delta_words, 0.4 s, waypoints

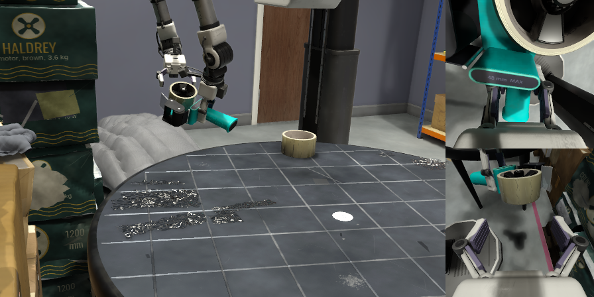R -137 348 1663, 19 47 -86, -97 -4 -24, 96. L -42 409 1523, -16 90 40, 38 -31 87, 38. Camera 1149, 1 32 95, 100 -3 0

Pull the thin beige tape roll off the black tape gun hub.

R right 1 down 3 near 6 tipnear 2 ccw 2 L left 7 down 9 away 29 tipaway 1 cw 3 tipleft 1 close 9
